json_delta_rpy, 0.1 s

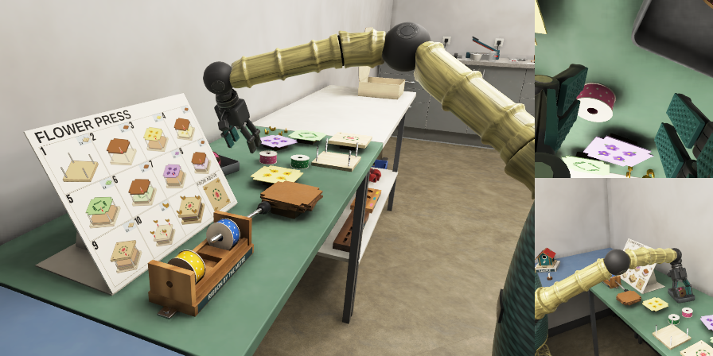R 909 -408 83, -6 -47 -88, 99 -14 1, 74. Camera 293 669 447, 41 -84 -36, -89 -45 2

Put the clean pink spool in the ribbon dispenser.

{"arm": {"position": {"x": -6.4, "y": -8.1, "z": -1.7}, "rotation": {"roll": -2.5, "pitch": 0.2, "yaw": -0.4}}}
